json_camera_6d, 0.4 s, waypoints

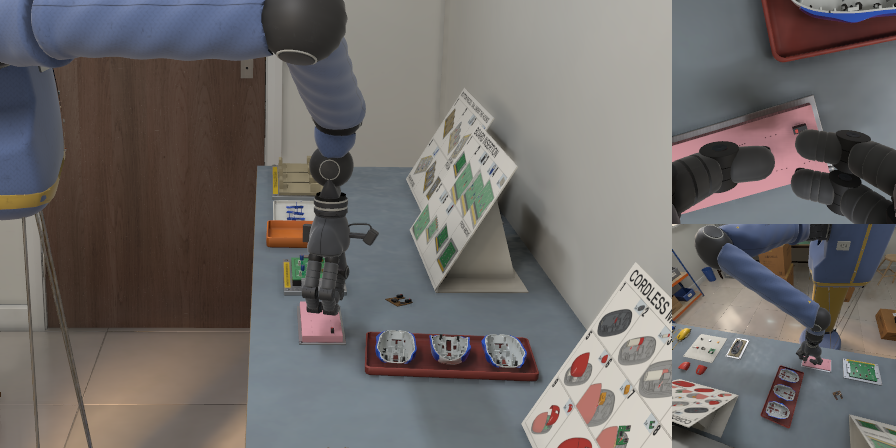R -13 153 2013, -2 96 26, -29 25 -92, 12, tips 0 -18 159, 15 17 160, -15 16 160. Base. Camera 1554, 2 -96 -29
{"arm": {"position": [-0.013, 0.153, 2.013], "rotation": [0.957, 0.093, -0.276, -0.291, 0.246, -0.925], "gripper": 0.012, "thumb": [0.000, -0.018, 0.159], "index": [0.015, 0.017, 0.160], "middle": [-0.015, 0.016, 0.160]}, "base": [0.000, 0.000, 0.000]}

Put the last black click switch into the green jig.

{"arm": {"position": [-0.013, 0.180, 2.005], "rotation": [0.975, 0.073, -0.208, -0.219, 0.229, -0.948], "gripper": 0.013, "thumb": [0.000, -0.018, 0.159], "index": [0.015, 0.017, 0.160], "middle": [-0.015, 0.016, 0.160]}, "base": [0.000, 0.000, 0.000]}
